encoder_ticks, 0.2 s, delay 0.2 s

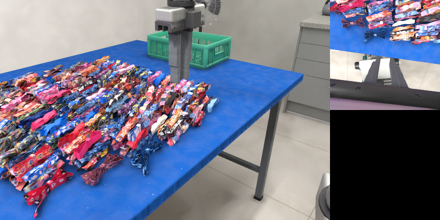R joints 18 10 3 98 -1 72 -1, 446 -122 240, 0 0 -100, -24 -97 0, 27. Torso joints 157. Camera 184 498 482, 39 -80 -45, -90 -44 0
2256,2165,2079,3158,2041,2871,2033,27,157

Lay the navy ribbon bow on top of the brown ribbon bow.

2204,2230,2064,3142,2046,2818,2315,27,157
